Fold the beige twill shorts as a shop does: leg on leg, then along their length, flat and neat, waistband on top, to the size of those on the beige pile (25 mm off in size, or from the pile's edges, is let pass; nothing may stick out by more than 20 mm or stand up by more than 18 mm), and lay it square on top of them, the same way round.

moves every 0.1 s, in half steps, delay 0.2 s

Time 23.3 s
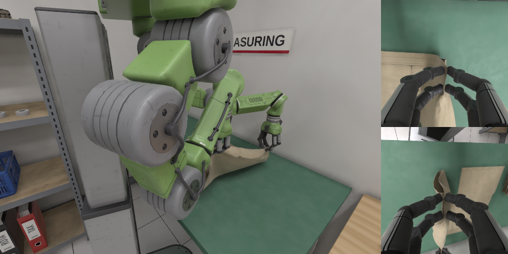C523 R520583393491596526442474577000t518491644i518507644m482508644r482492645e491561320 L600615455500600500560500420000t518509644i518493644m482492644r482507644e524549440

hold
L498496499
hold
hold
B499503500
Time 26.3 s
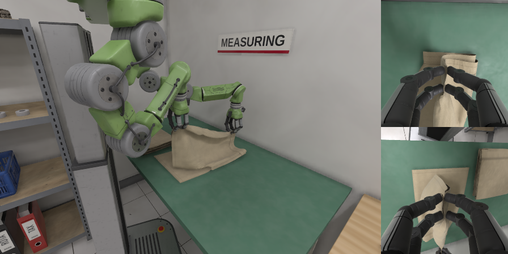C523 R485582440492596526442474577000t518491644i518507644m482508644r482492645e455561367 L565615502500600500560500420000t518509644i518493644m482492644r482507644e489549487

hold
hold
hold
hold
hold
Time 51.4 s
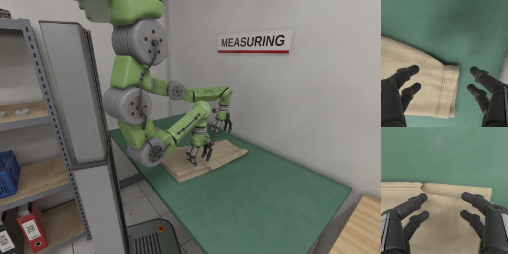C523 R512625439500600500420500440060t518462647i518538647m482538647r482462646e463578381 L551623517500600500580500560090t518553647i518447647m482447647r482553647e478550492

hold
hold
L501498496 B500500502
L502498494 B500499504
L503500490500502500500 B501497507
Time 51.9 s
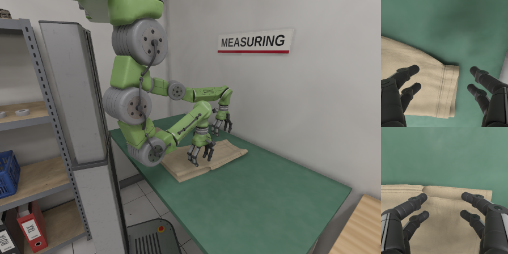C523 R513626439500600500420500440060t518462647i518538647m482538647r482462646e463578381 L551623517500600500580500560090t518553647i518447647m482447647r482553647e478550492

L506500487500504500500 B502496509
L511498484501506498500 B502496512
L511498482501506498500 B502495514
L511498482500508500500 B502494516
L512498480500508500500 B503493518
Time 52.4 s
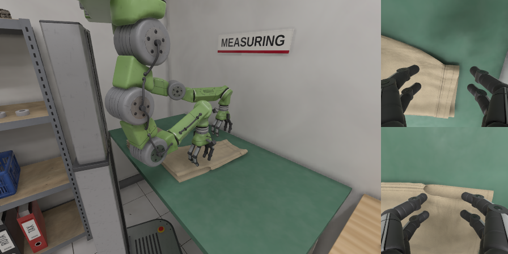C523 R514626441500600500423500437060t518462647i518538647m482538647r482462646e466578381 L551623517500600500580500560090t518553647i518447647m482447647r482553647e478550492

L515498477500508500500 B503493520
L515498475500508500500 B503492521
L516498473500508500500 B503492522
L514500473500508500500 B503491523
L516498473500510500500 B503491523
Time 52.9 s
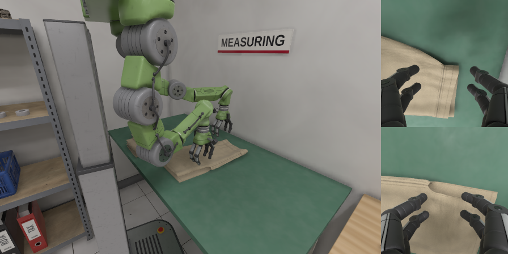C523 R515625444500600500428500431060t518462647i518538647m482538647r482462646e472578381 L551623517500600500580500560090t518553647i518447647m482447647r482553647e480549490

L518496474501510498500 B503492523
L516498473501510498500 B504492523
L515498475500508500500 B504492522
L515498477500508500500 B503492521
L515500477500508500500 B502493520
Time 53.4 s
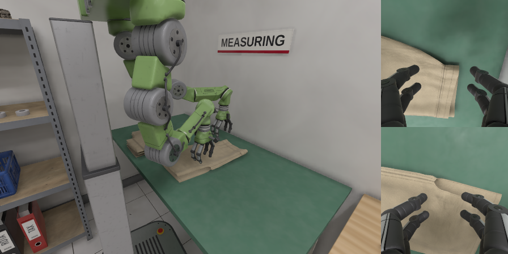C523 R516625447500600500434500425060t518462647i518538647m482538647r482462646e479578381 L551623517500600500580500560090t518553647i518447647m482447647r482553647e480548488

L512500479500508500500 B502493518
R497498497 L510496480500506500500 B503494516
L507498483500506500500 B502495514
L508500488 B502496512
L505498489500504500500 B501496509
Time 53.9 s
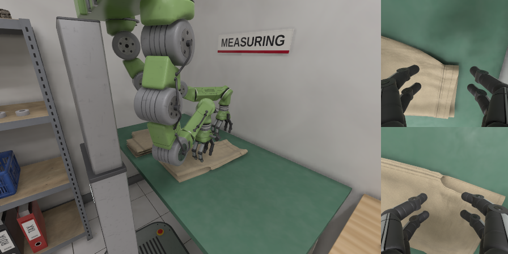C523 R517625450500600500439500421060t518462647i518538647m482538647r482462646e484578382 L551623517499600500580500560090t518553647i518447647m482447647r482553647e481547487

L502496492 B501497507
L501498496
L499498498
hold
hold
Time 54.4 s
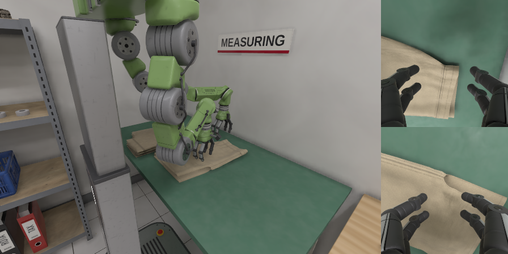C523 R517625451500600500441500420060t518462647i518538647m482538647r482462646e486578382 L551623517499600500580500560090t518553647i518447647m482447647r482553647e481547487

hold
hold
R513500506500502500500 L501500498t500494500i500504500m500503500r500497500
R527500516500504500500 Lt500488500i500510500m500508500r500491500
R535498523500504500500 L501500498t500487500i500512500m500511500r500489500
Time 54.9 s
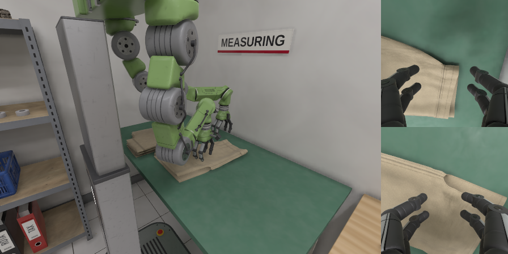C523 R518626451500600500440500420060t518462647i518538647m482538647r482462646e486578383 L551623517499600500580500560088t518552647i518448647m482448647r482552647e482547487

R541498524500506500500 L502502499t500492500i500511500m500511500r500489500
R544500527501508498500 L502502499i500505500m500504500r500496500
R548500528501508498500 L503502497t500498500i500504500m500505500r500496500
R551498531500508500500 L503502497t500497499i500514498m500515498r500485498
R555498532500508500500 L503502497t500499500i500502500m500502500r500498500
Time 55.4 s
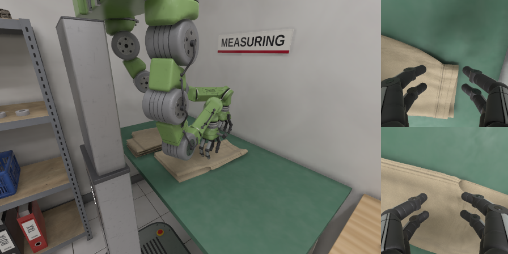C523 R529626458500600500436500423060t518462647i518538647m482538647r482462646e492578393 L552623517499600500580500560063t518539647i518460647m482459647r482541647e483546487

R559500534501508498500 L505502497m500499500r500501500
R560500536501508498500 L505502497t500501500
R560498536501508498500 L505500497
R560498536501508498500 L503502497m500499500
R560498536502510499500 L503502497i500499500
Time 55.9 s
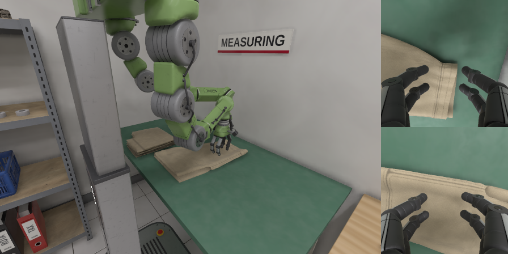C523 R545626467499600499430499428060t518462647i518538647m482538647r482462646e502575406 L554624517499600500580500560059t518538647i518463647m482463647r482537647e484546487

R560500536502510499500 L503502497
R559500535501508498500 L503502497
R555498534501508498500 L503504497
R553498532501508498500 L504502499
R550498529501508498500 L502500499
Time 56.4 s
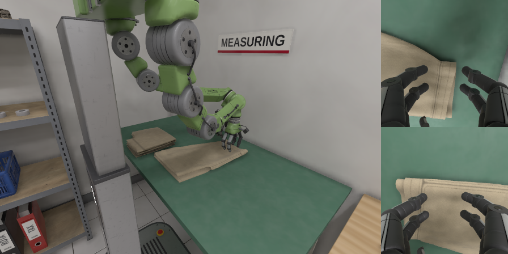C523 R561627477500600499425499434060t518462647i518538647m482538647r482462646e514568418 L555626516499600500580500560060t518538647i518462647m482463647r482538647e486545487

R547498526502506499500 L501500496
R541498524502506499500 L501500496501500498500
R536496521 L501500498
R529496516500504500500 L501500498
R516498509
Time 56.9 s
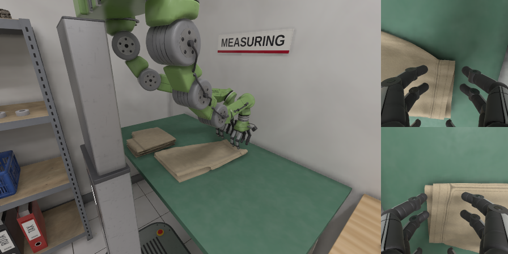C523 R576627486500600500420500439060t518462647i518538647m482538647r482462646e525559427 L557627516500600500580500560060t518538647i518462647m482463647r482538647e487545487

hold
R498498499
hold
hold
hold
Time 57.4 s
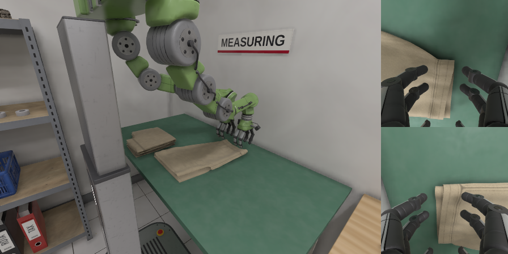C523 R578627487500600500420499440060t518462647i518538647m482538647r482462646e527556429 L557627516500600500580500560060t518538647i518462647m482463647r482538647e487545487

hold
R499498498 L496500499
hold
L496498499
hold
hold
